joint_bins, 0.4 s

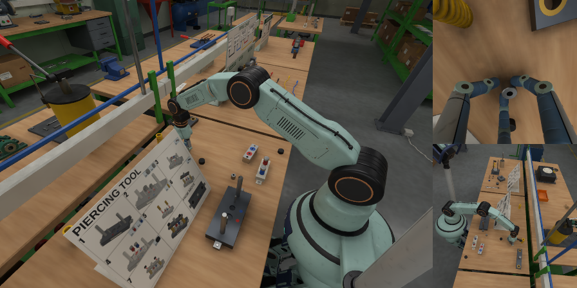R joints 14 57 64 2 54 126, 616 -163 17, 1 0 -100, -78 -62 0, 25, tips 0 -19 145, 19 9 146, -20 9 146. Torso joints 302. Base. Camera 212 471 704, 26 -71 -66, -93 -37 4

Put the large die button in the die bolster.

128 128 128 128 128 128 46 128 126 130 132 131 130 125 130 130 128 128 128 128
